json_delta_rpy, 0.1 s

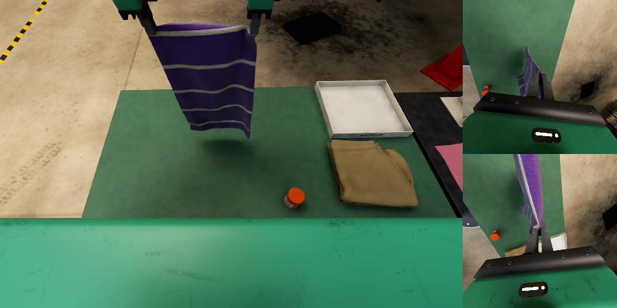R 643 -54 1307, 28 0 -96, 96 -1 28, 8. L 642 194 1306, 27 -1 -96, 96 1 27, 6. Base. Head 0 60. Camera 124 1 1603, 49 0 -87, 0 -100 0

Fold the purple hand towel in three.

{"right": {"position": {"x": 0.6, "y": 6.1, "z": 12.3}, "rotation": {"roll": 0.0, "pitch": -0.4, "yaw": 0.0}, "grip": 0.05}, "left": {"position": {"x": 0.6, "y": 6.6, "z": 12.6}, "rotation": {"roll": 0.0, "pitch": -0.3, "yaw": 0.0}, "grip": 0.07}}
